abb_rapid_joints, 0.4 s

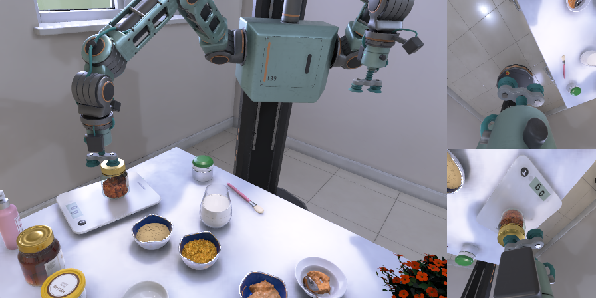R joints 130 19 -37 84 -23 -43 -21, 523 -566 112, 0 -1 -100, 0 -100 1, 0. L joints 148 -1 42 87 44 -61 -2, 529 53 317, 0 0 -100, 0 -100 0, 40. Torso joints 578. Camera 1203 -371 534, -87 13 -48, 11 99 6
T_ROB_R: MoveAbsJ [129.6,19.0,-37.2,83.7,-23.4,-42.5,-21.4], vmax, fine, tool0;
T_ROB_R: g_MoveTo 0.0;
T_ROB_L: MoveAbsJ [148.2,-1.0,41.6,86.7,43.7,-60.7,-2.4], vmax, fine, tool0;
T_ROB_L: g_MoveTo 40.0;
Set_torso [577.9];

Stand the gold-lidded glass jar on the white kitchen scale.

T_ROB_R: MoveAbsJ [128.5,18.1,-37.3,84.5,-22.6,-40.4,-21.6], vmax, fine, tool0;
